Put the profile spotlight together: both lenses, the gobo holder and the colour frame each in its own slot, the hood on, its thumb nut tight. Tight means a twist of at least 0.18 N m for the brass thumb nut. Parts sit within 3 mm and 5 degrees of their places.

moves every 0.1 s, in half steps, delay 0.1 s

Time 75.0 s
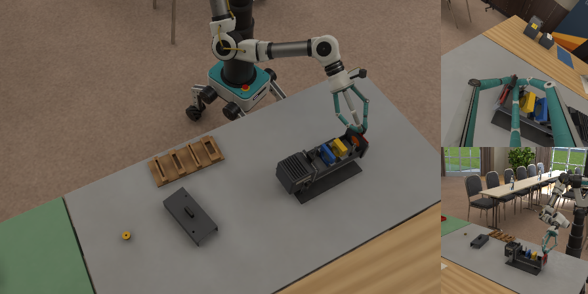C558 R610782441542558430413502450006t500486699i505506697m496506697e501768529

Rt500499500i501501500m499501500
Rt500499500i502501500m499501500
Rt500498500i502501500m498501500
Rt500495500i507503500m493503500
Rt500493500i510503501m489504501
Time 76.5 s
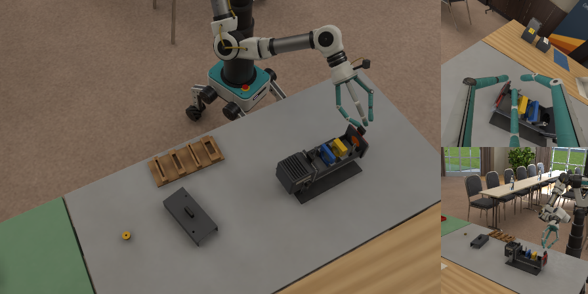C558 R610769441542558430413502450032t500477699i519511699m481511699e504764525

hold
hold
hold
B501497500
B503489500
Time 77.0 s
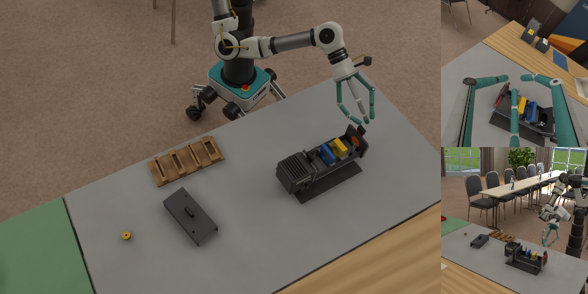C558 R610767441542558430413502450032t500477699i519511699m481511699e504764524

B506477500
R493500495500500500500 B509464500
B512453500
B514445500
B516440500
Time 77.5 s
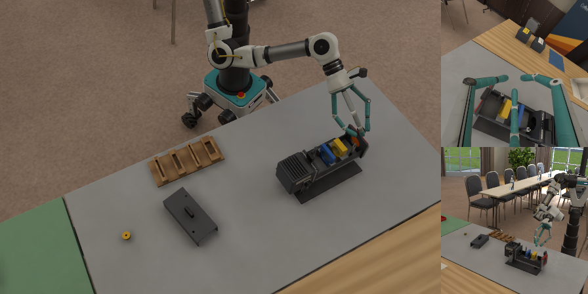C558 R600767423541558430413501450032t500477699i519511699m481511699e494764505

R497498500 B516439500
B516440500
B515443500
B514448500
B512455500
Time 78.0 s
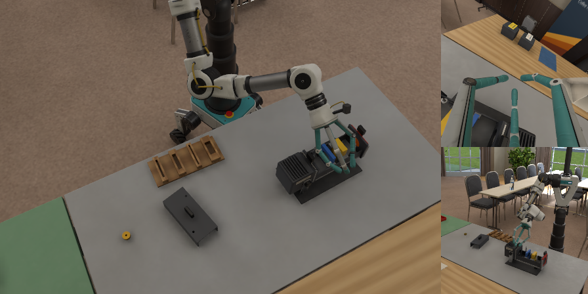C558 R584768393542558430413502450032t500477699i519511699m481511699e479764476

B509465500
B506477500
B503489500
hold
hold
